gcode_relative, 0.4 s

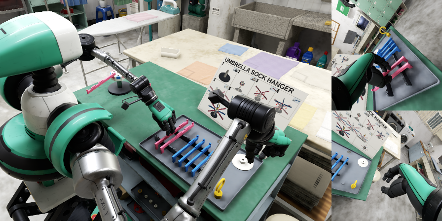R 333 -527 1132, 0 0 -100, 99 -17 0, 17, tips 15 31 125, 24 63 126, 6 63 126, -10 40 66, -21 39 60. L 399 -138 927, 21 -11 -97, 2 99 -11, 17, tips 15 -31 124, 24 -63 126, 6 -64 126, -10 -40 66, -21 -39 60. Base. Camera -106 -646 1578, 56 57 -61, 71 -70 0

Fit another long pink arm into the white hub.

T1 G91 G1 X0.0 Y0.0 Z0.0 A0.0 B0.0 C0.0 S17.6
T2 G91 G1 X-1.3 Y-0.4 Z-29.5 A0.0 B0.0 C0.5 S7.7
T2 M100 (thumb) 1.5 -8.2 -2.3
T2 M100 (index) -0.2 5.6 -1.9
T2 M100 (middle) 0.0 4.8 -1.9
T2 M100 (ring) 0.1 0.0 -1.5
T2 M100 (little) -0.2 -1.1 -1.0
